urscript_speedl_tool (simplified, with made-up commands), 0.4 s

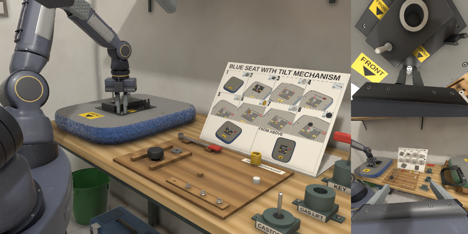R -61 -24 375, 43 41 80, 89 -5 -45, 110. L -204 306 1168, 0 100 0, 100 0 -4, 14. Base. Camera 391, 0 28 96, 100 0 0

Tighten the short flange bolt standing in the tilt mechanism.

right: speedl(in_tool([0.000, 0.000, 0.000, 0.00, 0.00, 0.00]), a=5)
right: rq_move(0)
left: speedl(in_tool([0.000, 0.000, 0.000, 0.01, -0.01, -1.80]), a=5)
left: rq_move(254)
set_base([0.000, 0.000, 0.000])
